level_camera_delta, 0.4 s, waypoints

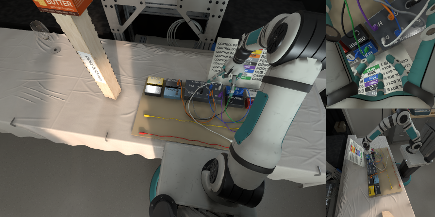R 376 690 562, 0 100 1, 7 -1 100, 135, tips 0 -118 127, 112 -37 129, 13 18 146, -50 69 147, -21 -7 147. Base. Camera 870, 0 88 47, 100 0 0

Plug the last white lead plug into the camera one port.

R513489385498547502500t500500500m500500500r500500500l500499500 B500500500
